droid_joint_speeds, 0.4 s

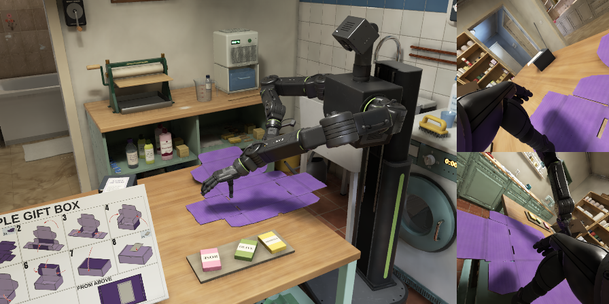R joints 72 65 -89 142 51 -39 28, 370 -76 80, 12 20 -97, 49 84 23, 81, tips 13 -10 103, 18 89 104, 3 89 106, -11 89 103, -23 88 86. L joints 102 31 -125 91 36 -37 88, 655 115 67, 27 -4 -96, -94 19 -27, 81, tips 13 10 103, 18 -89 104, 3 -89 106, -11 -90 102, -23 -86 87. Torso joints 666. Base. Camera 943 1295 765, -25 -88 -41, -96 28 -3

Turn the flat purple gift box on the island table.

[-0.03, -0.50, -0.01, 0.02, -0.20, -0.49, 0.37, 0.00, 0.000, 0.000, 0.000, 0.000, 0.000, 0.000, 0.000, 0.000, 0.000, 0.000, 0.000, 0.000, 0.000, 0.000, 0.000, -0.07, 0.04, 0.02, -0.57, 1.32, 0.44, -1.55, 0.00, 0.000, 0.000, 0.000, 0.000, 0.000, 0.000, 0.000, 0.000, 0.000, 0.000, 0.000, 0.000, 0.000, 0.000, 0.000, 0.000, 0.000, 0.000, 0.000]
